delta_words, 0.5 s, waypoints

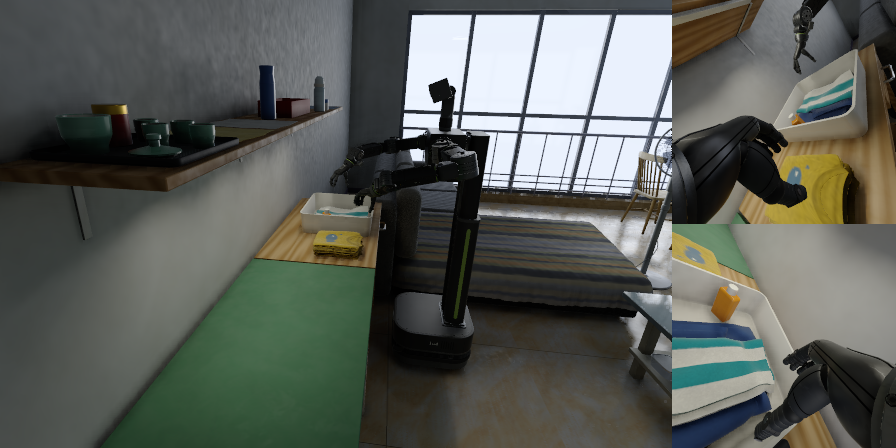R 36 538 2090, -5 100 -3, -88 -6 -48, 79, tips 12 -6 104, 18 85 106, 3 85 105, -10 86 102, -24 85 87. L 141 499 1563, -15 97 21, 57 26 -78, 52, tips 12 -7 104, 18 -72 105, 3 -72 105, -11 -71 102, -24 -74 91. Base. Camera 1500, 1 35 94, 100 -2 0

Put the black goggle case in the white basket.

R left 36 down 35 away 149 cw 32 tipright 1 open 1t500499500i500500500m500500500r500500500l500500500 L right 0 open 1t500500500i500500500m500500500r500500500l500500500 B500500500
